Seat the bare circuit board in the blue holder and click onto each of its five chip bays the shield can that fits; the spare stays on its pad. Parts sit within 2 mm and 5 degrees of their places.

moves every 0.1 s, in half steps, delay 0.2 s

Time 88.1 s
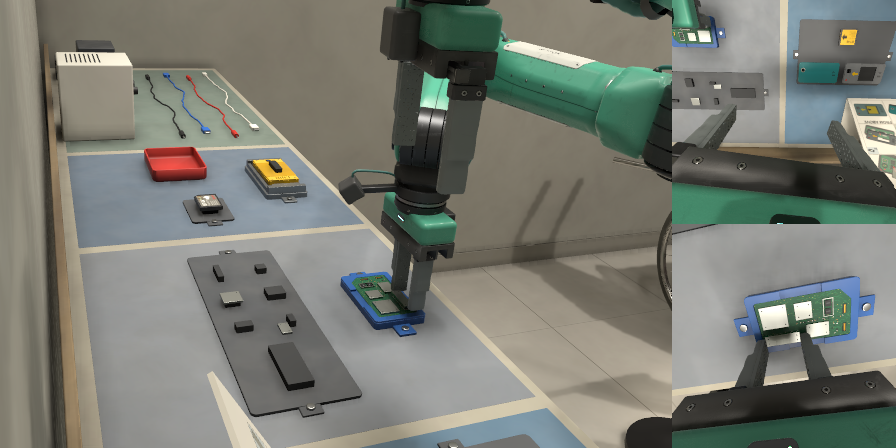C523 R533611452499600501462499592039e560547541 L525545390500600499522499402110e563502307

hold
hold
R502498499500502500510
R502498499500502500505
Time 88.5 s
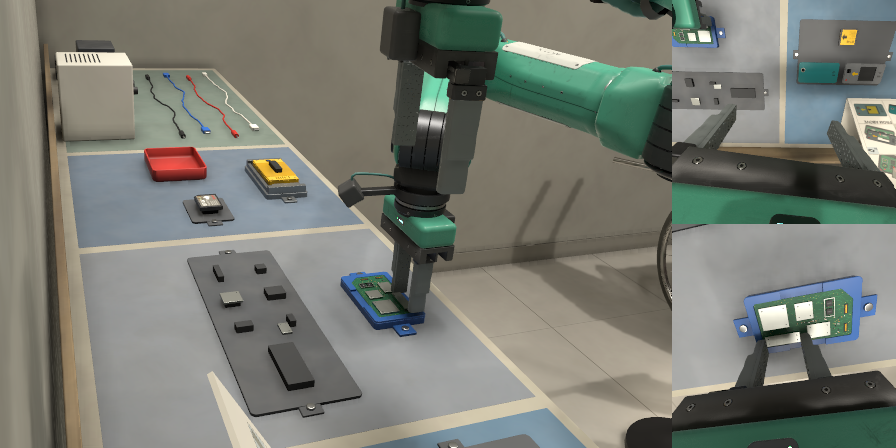C523 R533611452499600501462498592039e559547541 L525545390500600499522499402110e563502307

R502498499500500500500
hold
R503496500
R503492500
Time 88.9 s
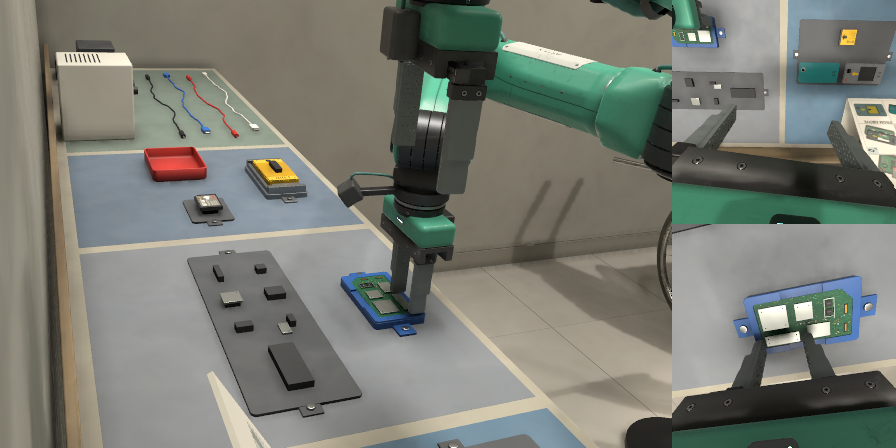C523 R533611452499600501462499593044e559547541 L525545390500600499522499402110e563502307

R502490499
hold
hold
hold
